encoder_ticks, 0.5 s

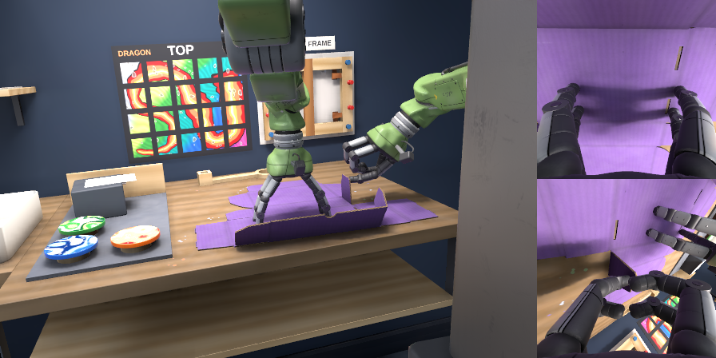R joints 9 25 16 39 69 -87 -92, 648 -116 62, 27 63 -73, -24 78 58, 0, tips 0 0 147, 18 11 108, -18 11 108, -18 -11 108. L joints -17 27 27 25 28 -93 -46, 582 47 15, 1 0 -100, 1 100 0, 126, tips 18 74 146, 18 -74 147, -18 -74 147, -18 74 147. Torso joints 817. Base. Camera -223 229 320, 95 -16 -26, -18 -98 -6
2146,2337,2233,2494,2835,1058,1002,0,0,0,147,18,11,108,-18,11,108,-18,-11,108,1858,2351,2353,2332,2366,985,1529,126,18,74,146,18,-74,147,-18,-74,147,-18,74,147,817,0,0,2048

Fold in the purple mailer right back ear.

2057,2325,2228,2506,2700,1172,1059,0,0,2,146,18,11,108,-18,12,108,-18,-11,109,1857,2366,2318,2322,2350,1017,1516,117,17,64,150,18,-65,150,-18,-71,148,-18,70,149,816,0,0,2048
